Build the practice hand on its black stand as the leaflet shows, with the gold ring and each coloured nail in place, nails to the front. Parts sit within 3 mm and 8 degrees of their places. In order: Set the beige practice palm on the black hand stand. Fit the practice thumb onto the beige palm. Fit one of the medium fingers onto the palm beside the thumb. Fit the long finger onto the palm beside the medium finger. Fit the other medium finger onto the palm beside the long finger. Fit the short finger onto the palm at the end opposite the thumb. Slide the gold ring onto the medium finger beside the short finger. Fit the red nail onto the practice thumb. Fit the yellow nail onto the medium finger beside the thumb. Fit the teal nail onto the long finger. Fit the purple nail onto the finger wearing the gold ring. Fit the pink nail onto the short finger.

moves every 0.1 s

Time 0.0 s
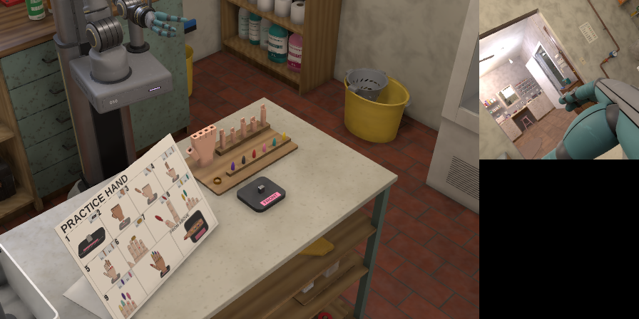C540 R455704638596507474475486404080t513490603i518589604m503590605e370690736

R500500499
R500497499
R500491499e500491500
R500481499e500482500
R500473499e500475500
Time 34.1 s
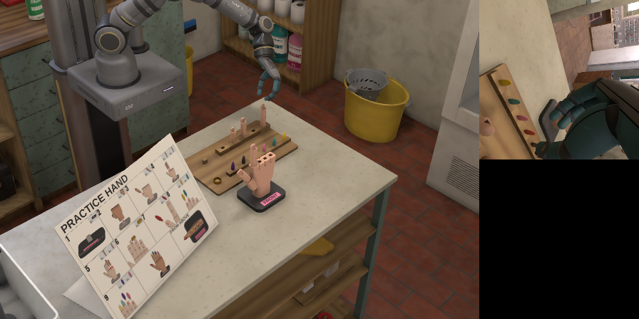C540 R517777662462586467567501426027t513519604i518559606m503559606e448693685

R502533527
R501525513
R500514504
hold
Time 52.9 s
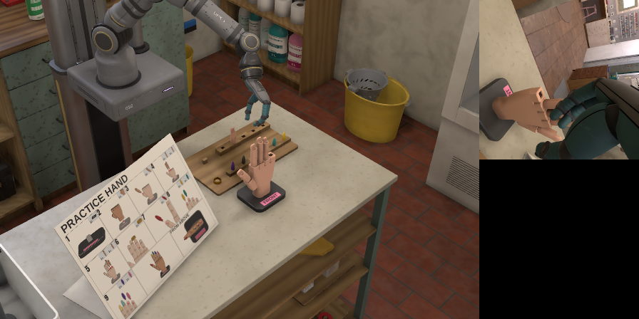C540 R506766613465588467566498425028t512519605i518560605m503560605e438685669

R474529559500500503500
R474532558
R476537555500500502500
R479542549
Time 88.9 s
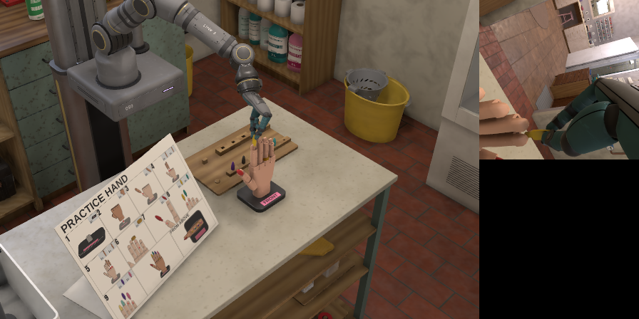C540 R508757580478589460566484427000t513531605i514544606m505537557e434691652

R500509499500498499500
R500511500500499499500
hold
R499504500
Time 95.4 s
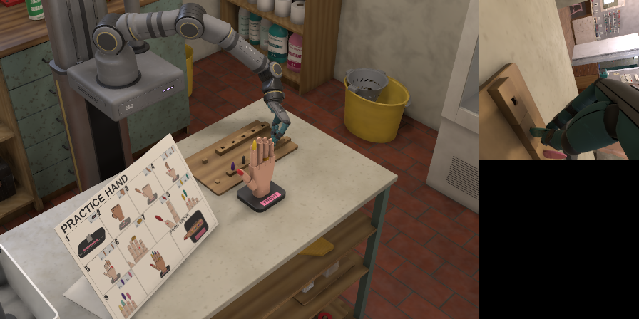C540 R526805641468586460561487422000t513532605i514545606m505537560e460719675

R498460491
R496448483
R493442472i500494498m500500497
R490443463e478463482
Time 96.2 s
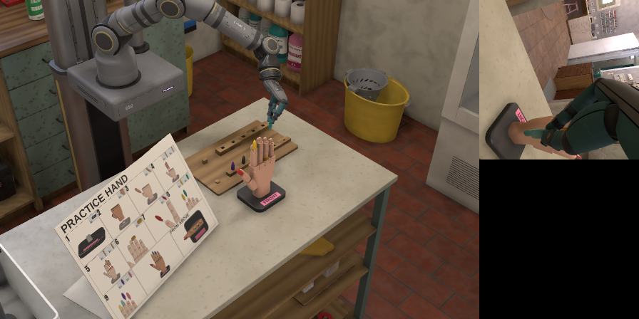C540 R521772621468586460561487422000t513531605i514543606m506537555e448697666

R486456445
R486456445
R485458444
R485460443
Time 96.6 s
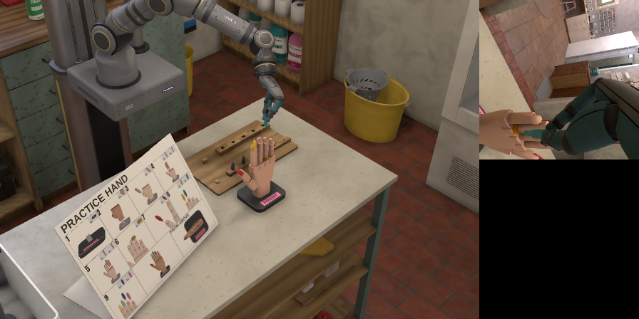C540 R516757602468586460561487422000t513531605i514543606m506537555e442692661

R486468446
R488479453
R491496468
R495508481
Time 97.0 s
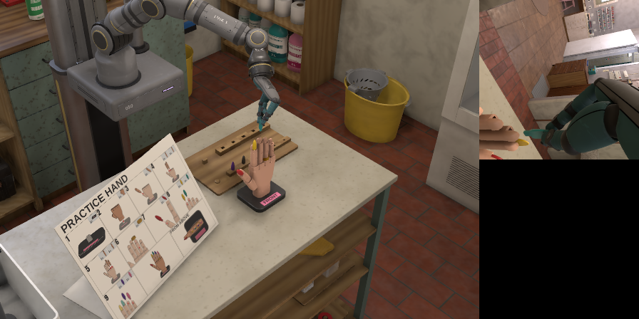C540 R512749586468586460561487422000t513531605i514543606m506537555e439693655

R498512492
hold
R500502500t502508497i500495498
hold
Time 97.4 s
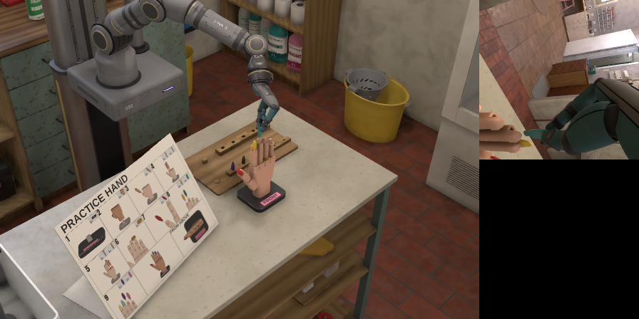C540 R512752584468586460561487422000t513531605i514543606m506537555e440694654

hold
R500502500499501499500
R500505500499502498500
R501509500499502498500
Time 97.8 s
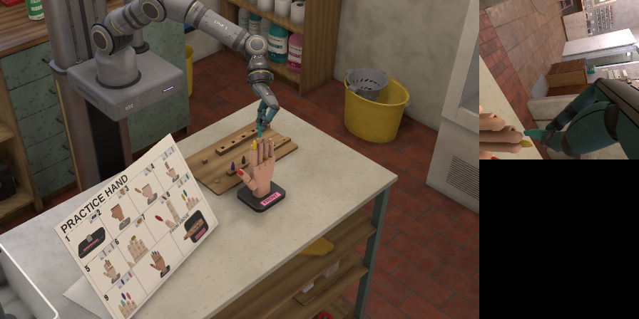C540 R512752584468586460560485422000t513530605i514542605m506537555e440694655

R500510500
R499511499
R499510499500500499500
R499508500
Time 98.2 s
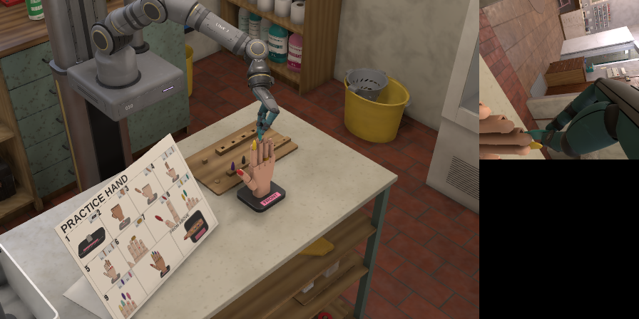C540 R512755584469586459559484421000t512531605i514543605m506537555e441695655

hold
hold
hold
R500499499
R500493499
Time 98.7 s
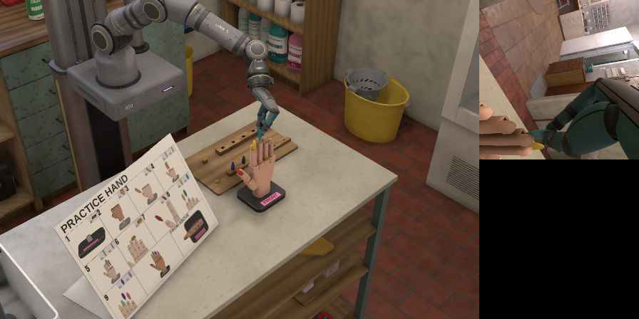C540 R512755584469586459559484421000t511532604i514544605m506537555e441695655

R500492499
hold
hold
hold
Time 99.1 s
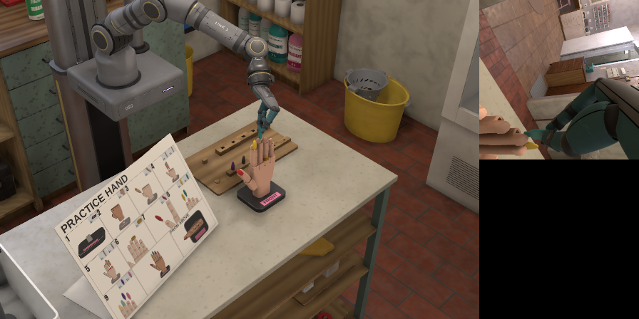C540 R512753584469586460559484421000t513531605i514543605m506537555e440695655

R499499499
hold
R499500499499499499500
R498501499498498498500
R498503499497498498500
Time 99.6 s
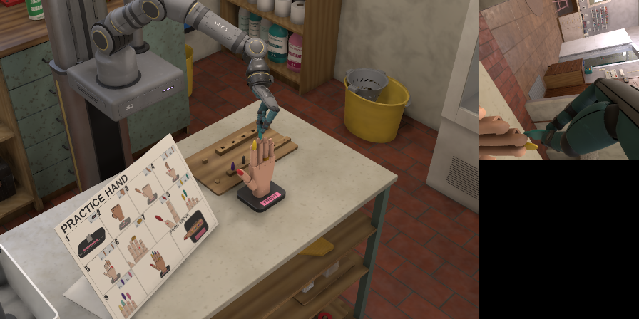C540 R512754584471586458560482422000t513531605i514543605m506537555e440694655

R498505499498498498500
R499508499
R500510500e500503497
R500508500
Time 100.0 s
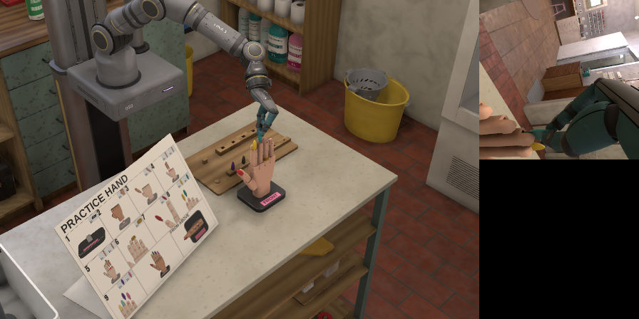C540 R512756584473586456561480423000t513531605i514543605m506537555e440693655

hold
hold
hold
R499502500
R499504499t502506498i501497499
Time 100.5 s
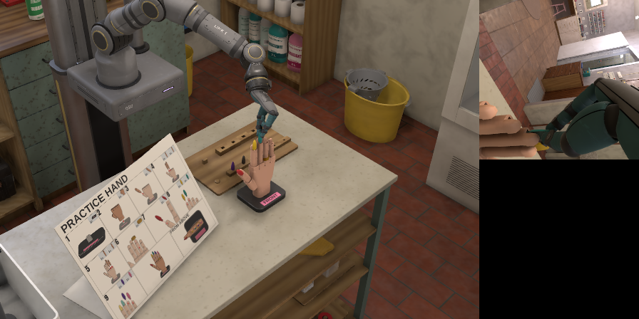C540 R512758584473586456561480423000t513531605i514543605m506537555e440694655

R499504499t500502500i500499500
Rt500499500i500501500
Rt500499500i499502501
Rt500499500
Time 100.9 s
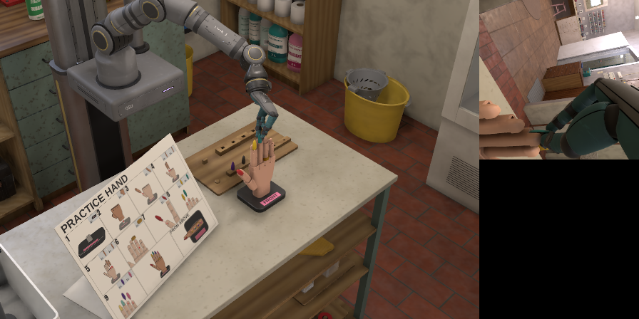C540 R512758584473586456561480423000t512529605i514544606m506537555e440694655

Rt500498500i499503501
R500500500t500495499i499507500m500500501
Ri499507500m500500504
Ri500505499m500500505
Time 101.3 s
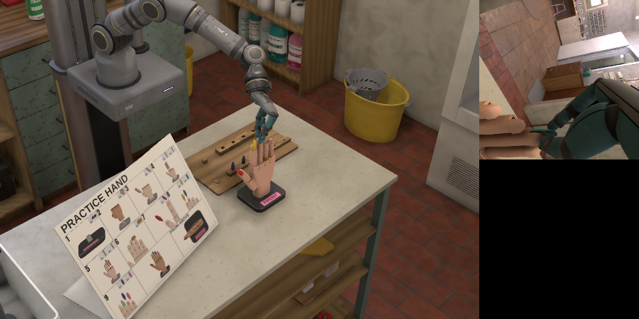C540 R512758584473586456561480423005t512525604i513548607m506537558e440694655

Rt501500500m500500505
Rt501502500
hold
R499498499t500500501i499502500m500500501
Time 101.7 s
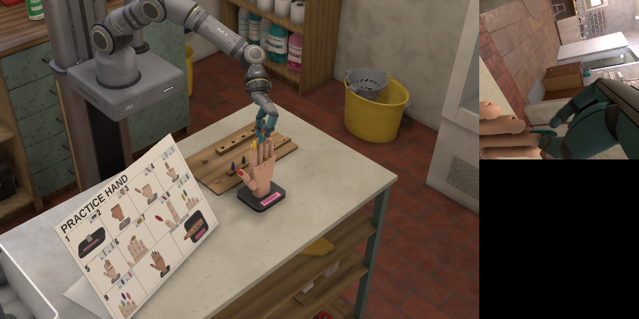C540 R512758584473586456561480423005t513526604i513552605m506537562e440695655

R499490500
R497482502
R494481507
R489488513500500501500
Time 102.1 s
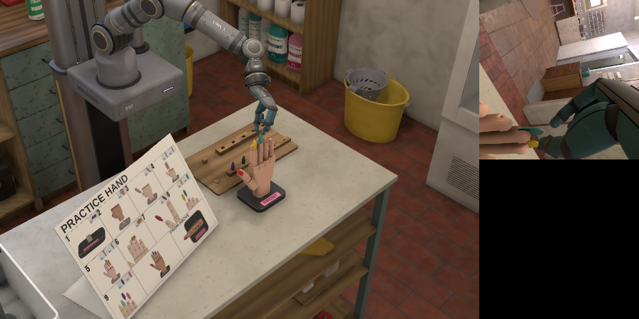C540 R511754585473586456561480423007t513525605i513553606m506537562e439692656

R483505521500501502500
R479521528500501504500
R476536532500501505500
R475543533500501505500
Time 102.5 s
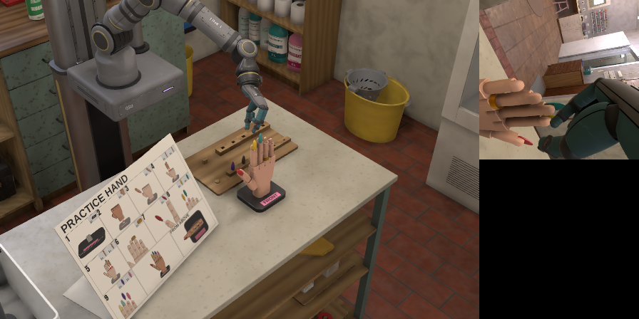C540 R505759593469585456561482423007t513525605i513553606m506537562e436688660

R475547533500501505500
R475549532500501504500
R478551529500501504500
R480554526e515514500
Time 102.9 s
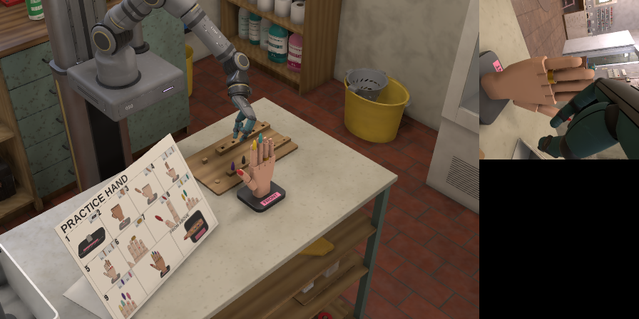C540 R496778605464582456561485422007t513525605i513553606m506537562e439688663

R484556520501501502500
R488555514
R493547508
R497536504
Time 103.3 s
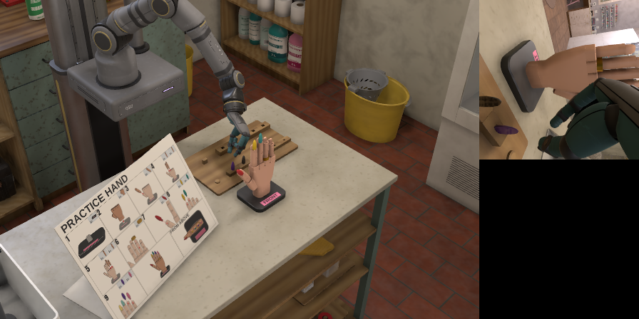C540 R492796610463582457561486422007t513525605i513553606m506537562e445695662

R498521501500500500500
R499510500
hold
hold
hold
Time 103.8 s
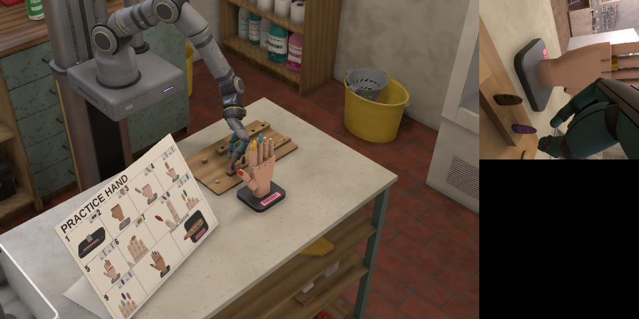C540 R492800611463582457561486422007t513525605i513553606m506537562e448699662

R501506500
R501512500500499500500
R501516500
R500515500
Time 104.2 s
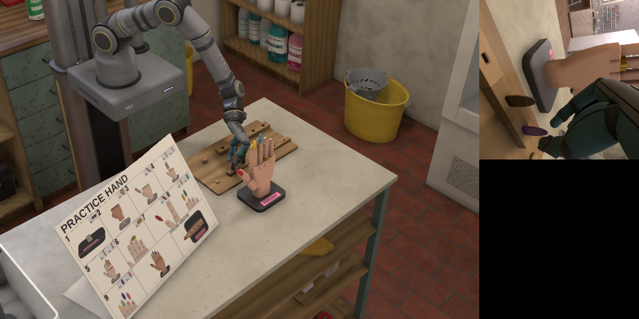C540 R492804611463582456561486422007t513525605i513553606m506537562e449701661

R500510500
hold
hold
Rt500505500i500496500
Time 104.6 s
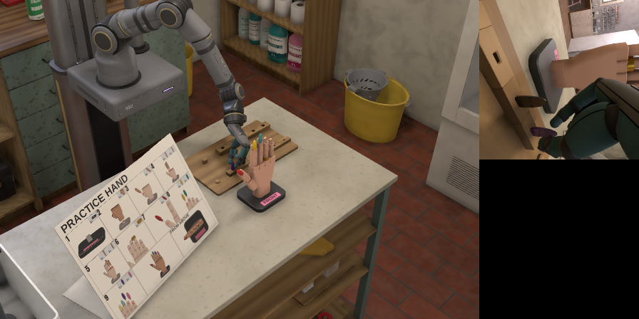C540 R492806611463582456562486422007t513525605i513553606m506537562e450703661

Rt500507499i501494500
Rt500507500i501494500
Rt500506500i501494500
Rt500505500i501494500
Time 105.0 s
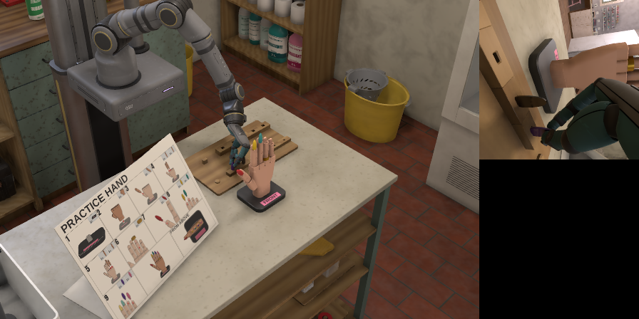C540 R492805611463582456562486422000t513532605i514547606m506537562e450703661

Rt500503499i500497499
Rt501506497i501493497m500500498
Ri501495497m500500497
R499498499i501497498
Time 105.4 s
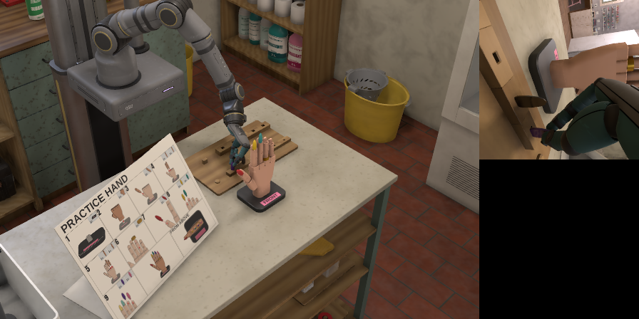C540 R492805611463582456562486422000t513532605i514545606m506537560e450703661

R499490499m500500497
R500479499
R502464497
R505453494t500505499i500494498m500500498
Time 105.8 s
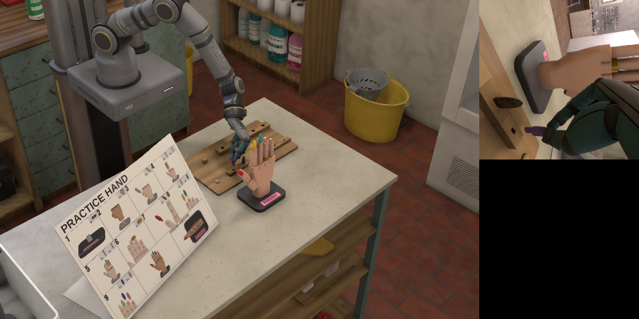C540 R493798610463582456562486422000t513533604i514546605m506537558e448699662

R510445489
R515442485
R520443479
R524445475
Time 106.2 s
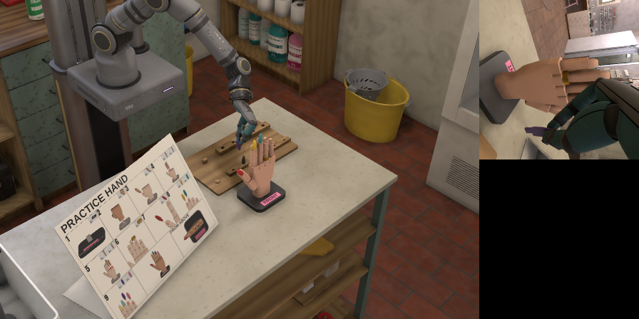C540 R498778605463582456562486422000t512533605i514546605m506537556e441691663

R526448472
R528449471
R528450470
R528452471499500500500
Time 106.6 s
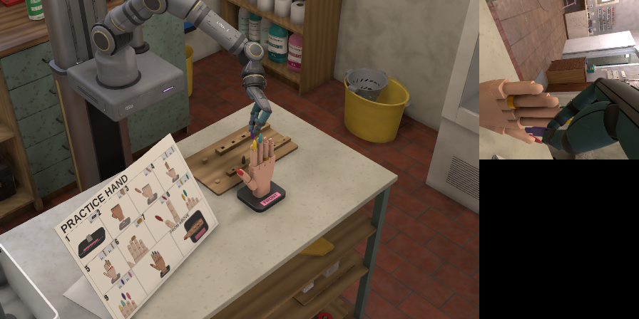C540 R508761595463582457561487422000t512533605i514546605m506537556e440691660

R526461473
R522472477
R515490484
R508504491
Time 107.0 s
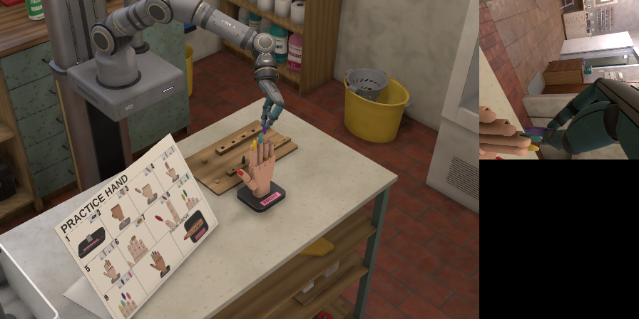C540 R515753588463582456561486422000t512533605i514546605m506537556e443697657

R502508496
R500505498
hold
hold
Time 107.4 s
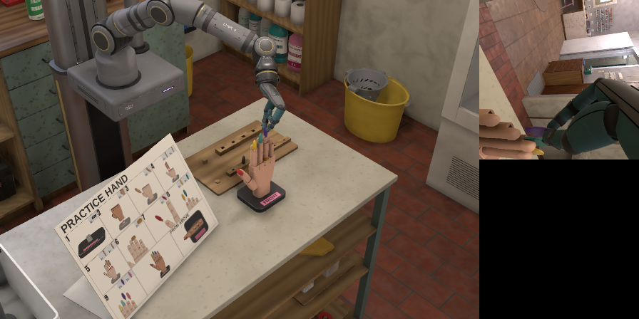C540 R515755588463582456561486422000t512533605i514546605m506537556e444698656

R500500500
R500500500
R500504501499500500500
R501508502498500501500
R501510502
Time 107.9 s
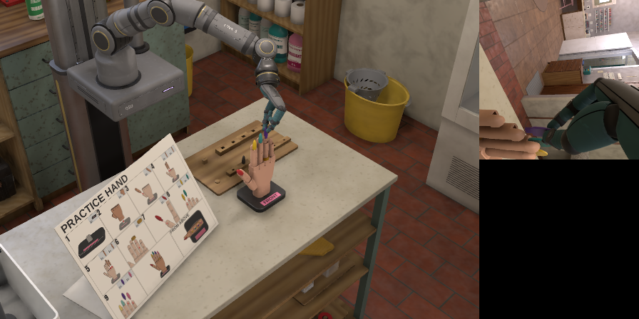C540 R516756588463581455562485423000t512533605i514546605m506537556e445699657

R500510501
R499510499
R499510499
hold
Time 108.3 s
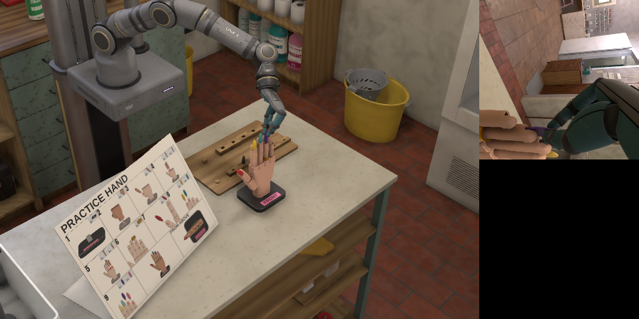C540 R516759588462581454562485423000t512533605i514546605m506537556e446700657

hold
hold
R499500500
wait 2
R499502499
R499504499t501504499i500496499
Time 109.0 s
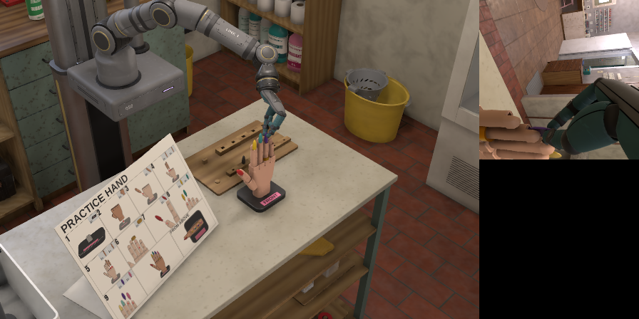C540 R516761588462581454562485423000t512533605i514546605m506537556e446700657

R499504499t500501500i500499500
Rt500499500i500501500
Rt500499500
Rt500498500i500502500
Rt500497500i500502500
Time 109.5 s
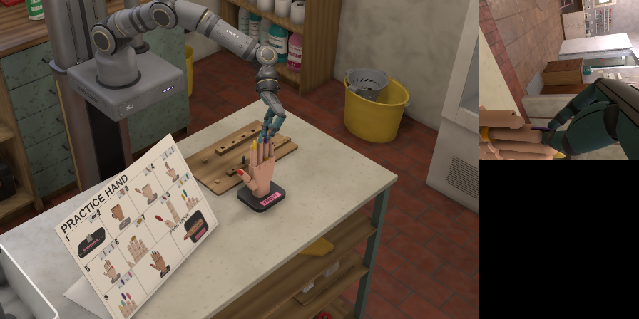C540 R516762588462581454562485423000t512531605i513548606m506537556e446701657

Rt500496500i499504500
Rm500500502
Rm500500504
Ri500501500m500500504
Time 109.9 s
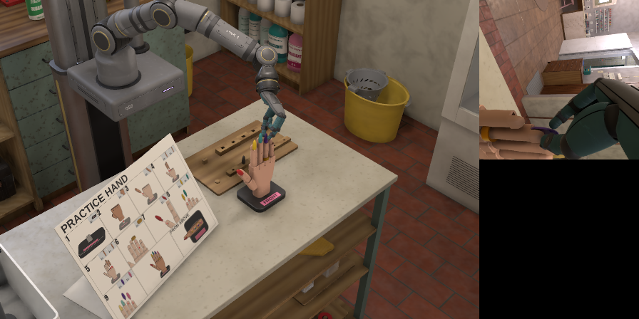C540 R516762588462581454562485423004t512528605i513551606m506537558e446701657

Rt501499500m500499503
Rm500500502
R499499500t501498500i500501500
R499492502t500498500i500502500m500500501
R500486505e495493500
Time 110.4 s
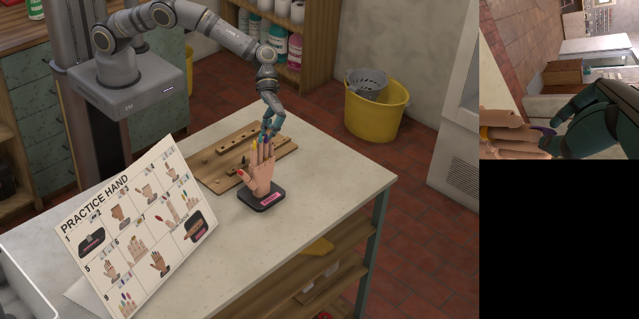C540 R516760589462581454562485423006t513526605i513553606m506537562e446701657

R500488516501500499500
R500498528
R500511540502500498500
R500522548502500498500
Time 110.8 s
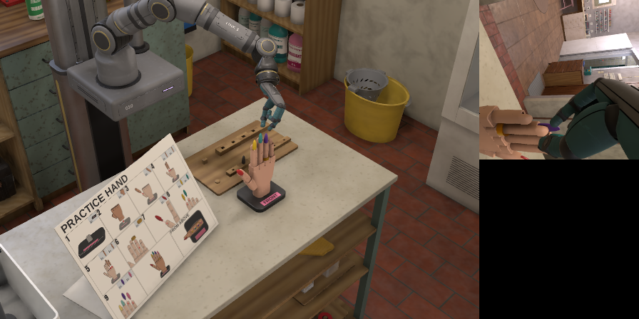C540 R516761599464582455562485423007t513525605i513553606m506536562e445697659

R500530551503500498500
R500533552503500498500
R501536551503500498500
R500538549503500498500
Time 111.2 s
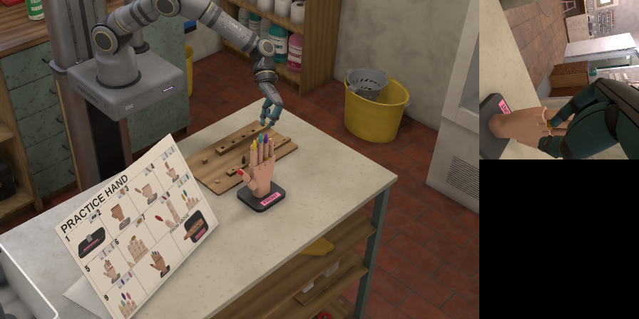C540 R517772616466584458561486422007t513525605i513553606m506536562e447696665

R500542546503500498500
R500545541
R500549533
R500550525501500499500e517527506
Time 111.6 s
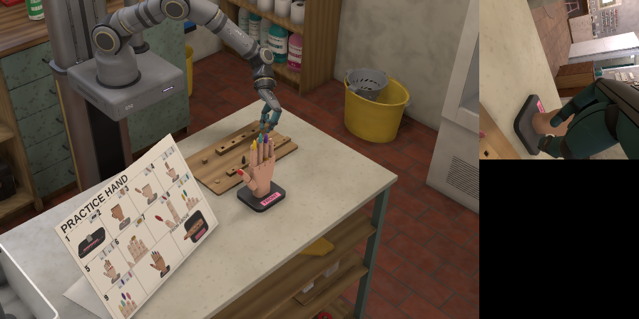C540 R517788630467585459561486422007t513525605i513553606m506536562e452701670

R499544515
R499534507
R499520502
hold
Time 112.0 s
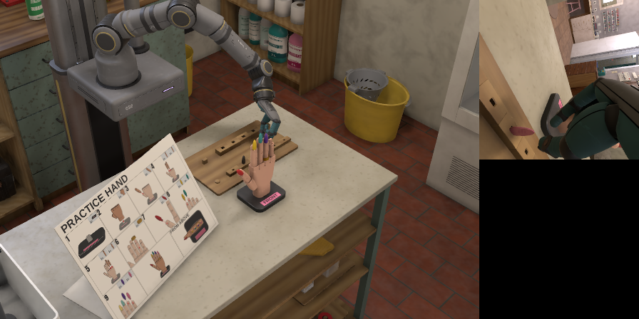C540 R517799633468586460561486422007t513525605i513553606m506536562e456708671

hold
hold
R500506499
R500512499
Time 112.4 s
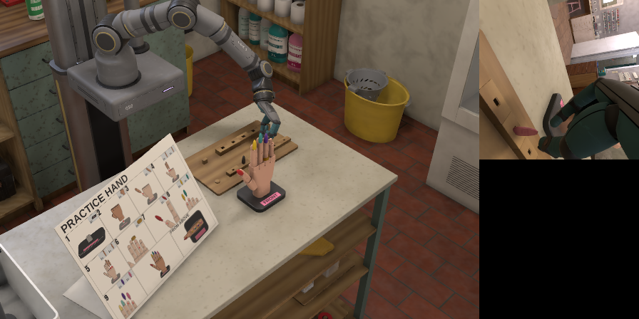C540 R517800633468586460561486422007t513525605i513553606m506536562e456709671

R500516500
R500515500
R500510500
R499505499
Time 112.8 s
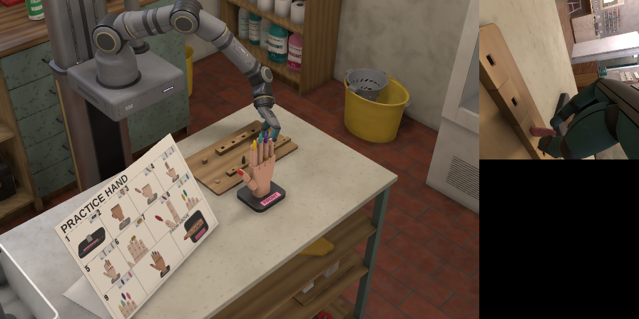C540 R517805633468586460561486422007t513525605i513553606m506536562e458713671

R499501499
Rt500504500i500496500
Rt500506500i500494500
Rt500506500i501494500
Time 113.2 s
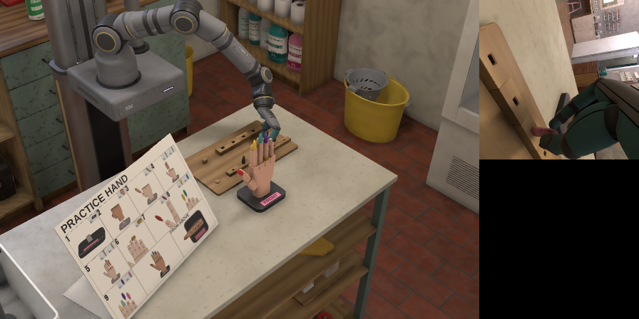C540 R517806633468586460561486422003t513528605i513550606m506536562e458713671

Rt500506500i501493500
Rt500506500i501494500
Rt500506500i501495499
Rt501505498i501494498
